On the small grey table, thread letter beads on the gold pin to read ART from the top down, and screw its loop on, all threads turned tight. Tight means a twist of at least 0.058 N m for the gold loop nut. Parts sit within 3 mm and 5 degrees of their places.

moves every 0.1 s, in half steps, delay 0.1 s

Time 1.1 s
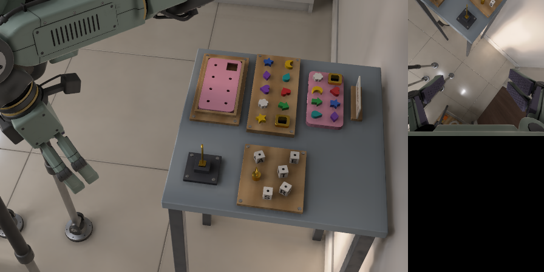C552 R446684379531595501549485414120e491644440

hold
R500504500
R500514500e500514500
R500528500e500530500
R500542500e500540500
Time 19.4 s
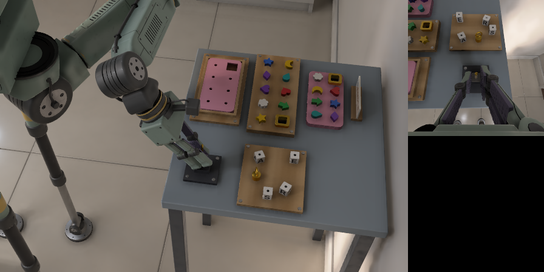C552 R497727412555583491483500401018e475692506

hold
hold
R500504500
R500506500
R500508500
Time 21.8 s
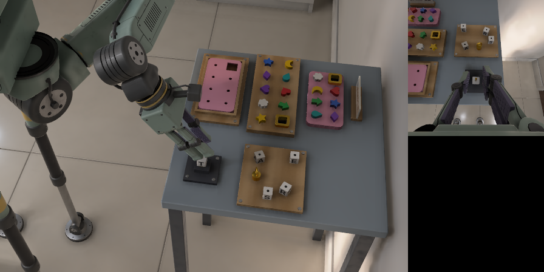C552 R498716411555583493488500401027e474687504

R561498479500454500500e515442437
R571510475500446500500
R573516473500442500500
R575518473500440498500
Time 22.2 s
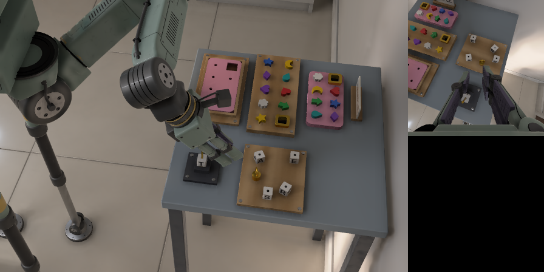C552 R512716407553584513524500403027e478676491

R577520470500440498500
R577520472500440498500
R573520473500442498500e530502407
R565518475500448498500
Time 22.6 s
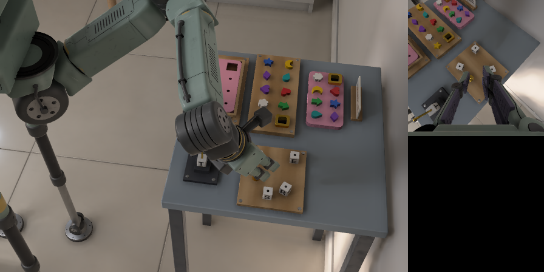C552 R528720401542584535563500423027e486673471

R557514477500456498500
R535510486500472498500
R518508493500486498500
R508504498500494498500
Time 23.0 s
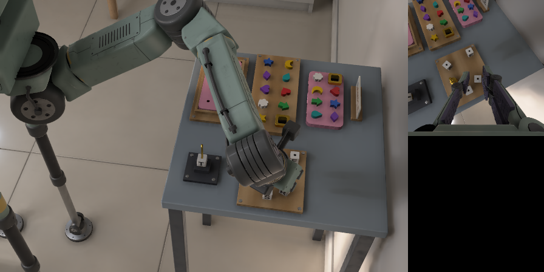C552 R538722397531584545582500443027e490675455

hold
hold
hold
hold
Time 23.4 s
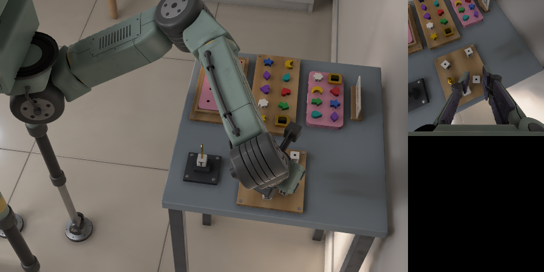C552 R539723397531583546583500445027e491676454

R500504500
R500508498500502500500
R502518498
R502526498500502500500
R500530498
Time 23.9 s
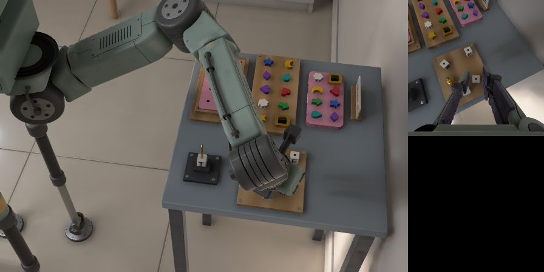C552 R539724396531583546583500444027e491677454

R500528500e504508502
R500520500e502502500
R500512500
hold
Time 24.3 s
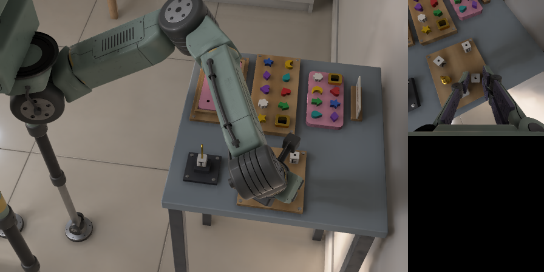C552 R539730396531583546583500444027e492679454

hold
R500500500500500500486
hold
hold
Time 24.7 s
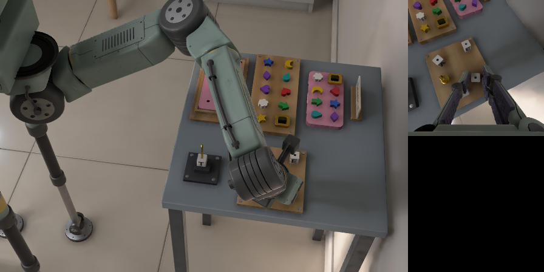C552 R539731396531583545583500444026e492679454

hold
hold
hold
R500500500500500500494
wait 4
R500494500
R498484500
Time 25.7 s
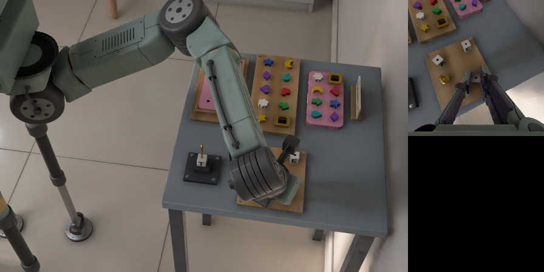C552 R539731396531583545583500444017e492679454

R494466502500504500500
R488452507500512500500
R472448511500526500500
R457452518500540500500e469464559
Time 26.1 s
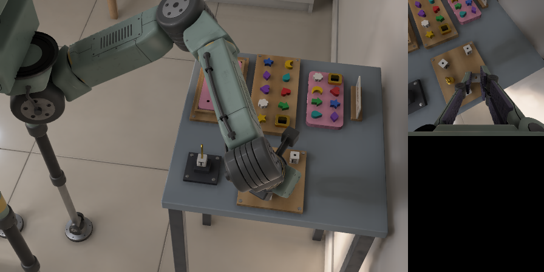C552 R538724397533583544580500440017e491676456

R443460525500552502500e466472580
R433466527502560502500e478508593
R431470529500564502500e482528599
R433472529500562502500e474526595
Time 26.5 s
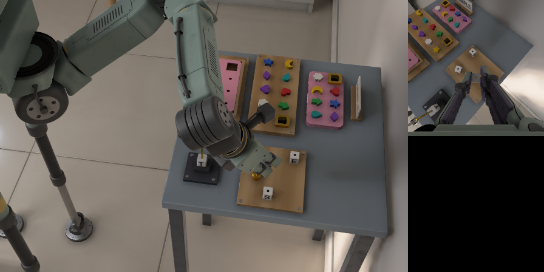C552 R526715401547583529552500415017e485672473

R429474529500564500500e468528592
R425478527500562500500e462528590
R429490527502554502500e463530578
R435500525502544502500e473538565
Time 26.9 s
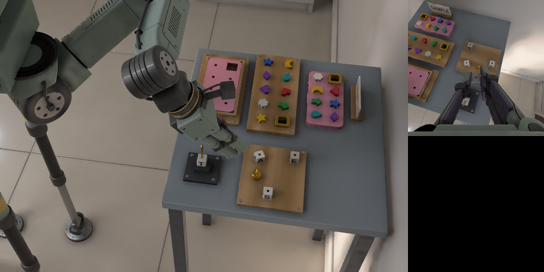C552 R510709407556583504508499400017e478678493

R453506518500530502500e486536543
R472506511500516502500
R488506505
R498502500500502502500
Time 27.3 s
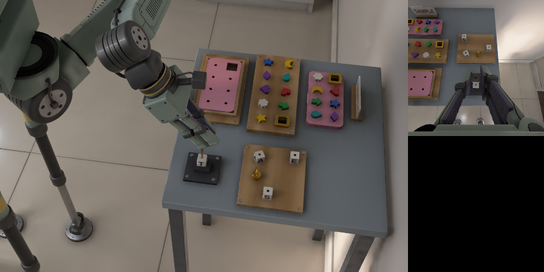C552 R500710412555583491484500401017e474685503

hold
hold
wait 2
R498502500
R494502500
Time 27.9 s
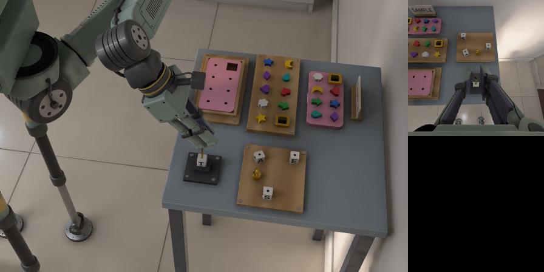C552 R499710412554583491483500401017e474685504

R490502500
R490504502
R492506502
R494508500
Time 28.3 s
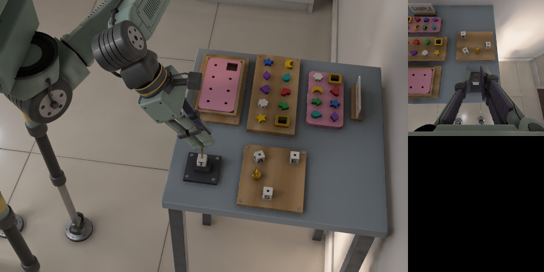C552 R498710412555583491483500401017e474685504

R496510500
R498510500
R500510500
R500512500
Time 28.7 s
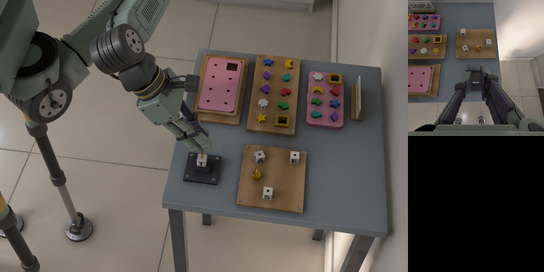C552 R497712412554583491483500401017e474686504

R500512500
R500512500
R500512500
R500512500
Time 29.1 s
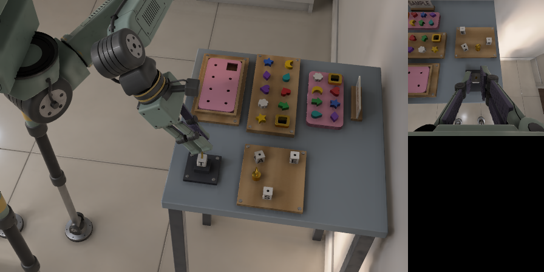C552 R497715412555583491483500401017e474687504

R500512500
R500512500
R500510500
R500510500
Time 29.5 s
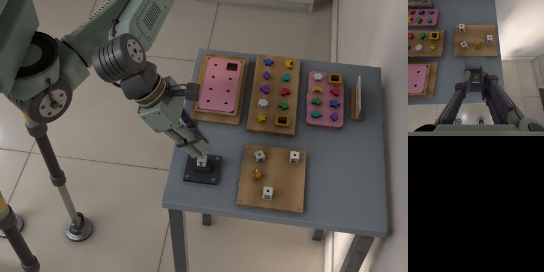C552 R497718412554583491483500401017e475689505

R500512500
R500512500
R500512500e496498502
R500512500
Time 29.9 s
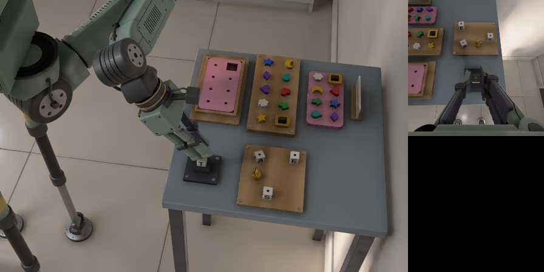C552 R497720412554583491483500401017e475690505

R500510500
R500510500
R500508500
R500506500
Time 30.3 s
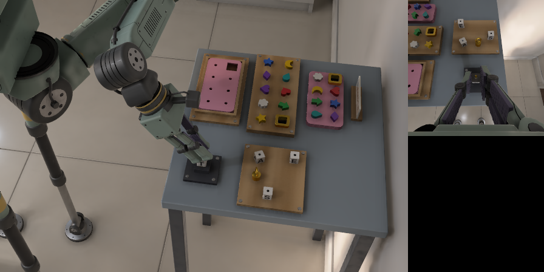C552 R497722412554583491483500401017e474690506

R500500500
hold
hold
hold
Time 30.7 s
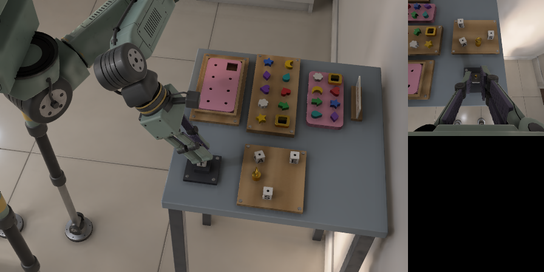C552 R497722412555583491483500401017e474690506

hold
hold
R500500500500500500510
hold
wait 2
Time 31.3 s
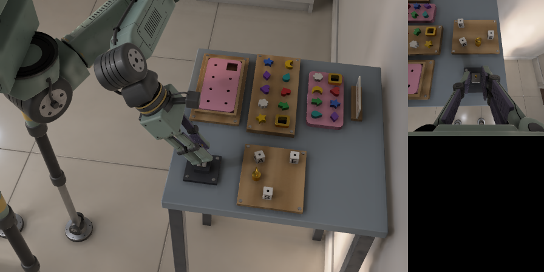C552 R497722412554583491483500401026e474690506

hold
hold
R500494500
R500486500
R500466500
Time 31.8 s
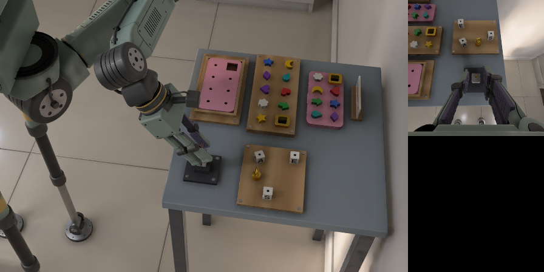C552 R497722412554583491483500401027e474690505

R502448500500498500500
R508440502500494500500
R520450503500490500500
R544482506500478500500e497472486
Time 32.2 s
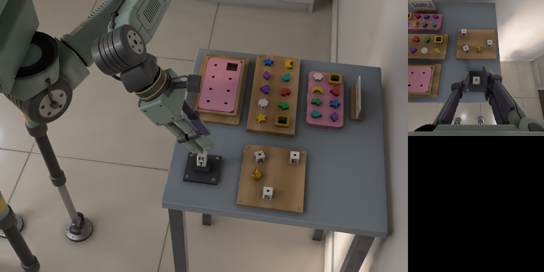C552 R498711412555583492486500401027e474686504

R567516511500464502500e503476482
R583538514500458500500e511486477
R589550514500458500500e519496475
R581548512500466500500e519502477
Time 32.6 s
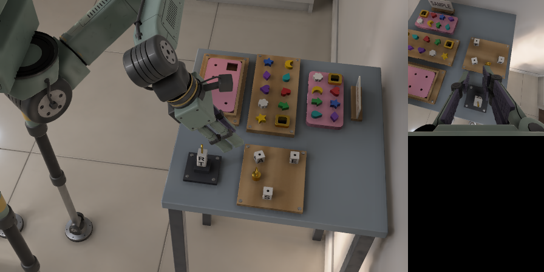C552 R513715414554584506512500401027e475681500

R569542511500474500500
R544528508500484498500
R522514503500492498500
R508506502
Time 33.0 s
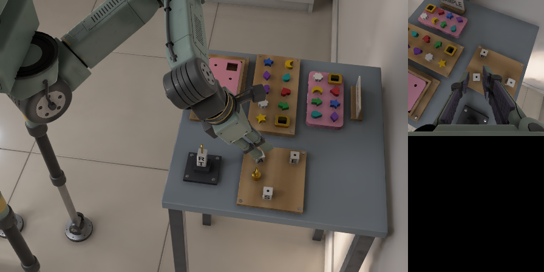C552 R526722416552584516529500404027e479682495

hold
hold
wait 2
R500504500
R500508500
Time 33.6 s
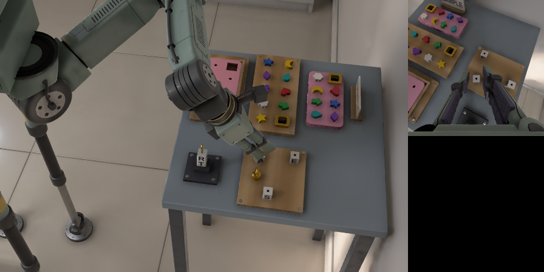C552 R526723417552584516529500404027e479683495

R502518500500498500500
R502526500
R500530500
R500526500
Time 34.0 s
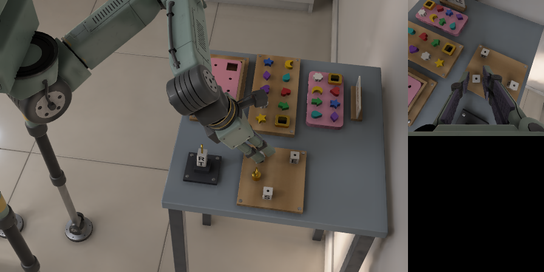C552 R527726417552584516530500405027e480684495

R500520498
R500512498
hold
hold
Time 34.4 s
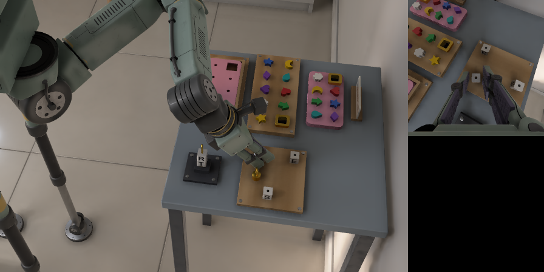C552 R526731416552584516530500405027e481686495

R500500500500500500485
hold
hold
hold
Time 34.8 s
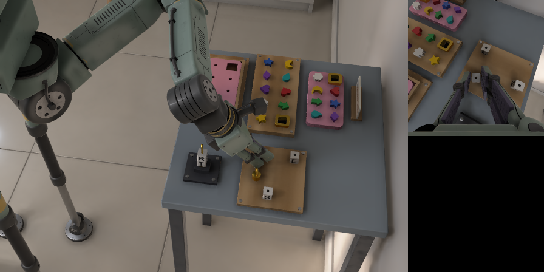C552 R526731416552584516530500405019e481686495

hold
hold
R500500500500500500494
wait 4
R496496500500502500500
R490488498500506500500
R476470495500514500500e485486513
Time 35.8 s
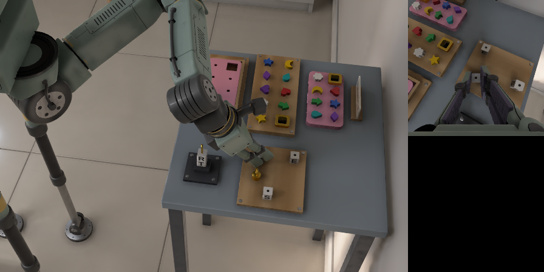C552 R526730416552584516529500404017e481686496

R464452494500522500500
R450436490500530500500
R444430491500534502500
R439436489500534502500
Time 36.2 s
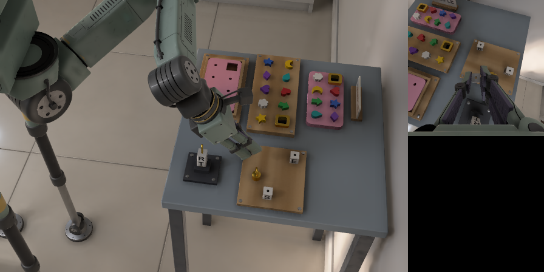C552 R519721415554584508514500401017e477684499

R437446489500532500500
R437470489500528500500e489500513
R444488491500522502500e492502510
R462500494500514502500e496504506
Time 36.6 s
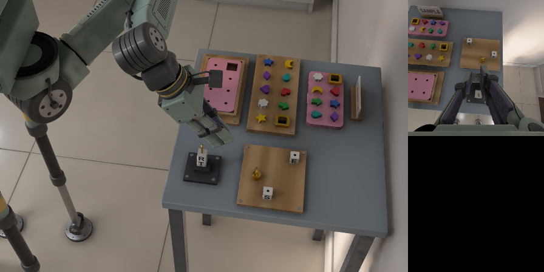C552 R505710413555584495490500400017e473683503

R480504495500508502500
R492504496
hold
hold
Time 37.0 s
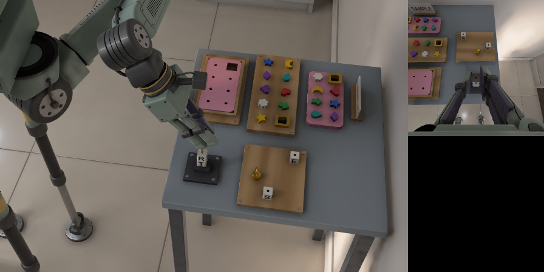C552 R499710412553584491483500401017e473684504

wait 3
R498500502
R494502502
R490502502
R490502500
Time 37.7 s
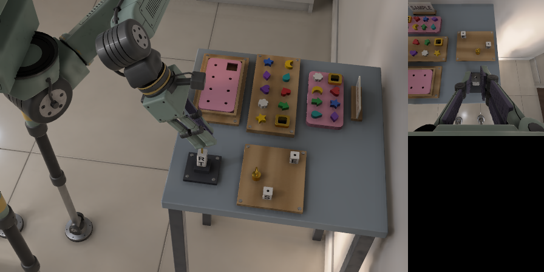C552 R499710412553584491483500401017e473684504

R492504500
R494506500
R498508502
R500510502
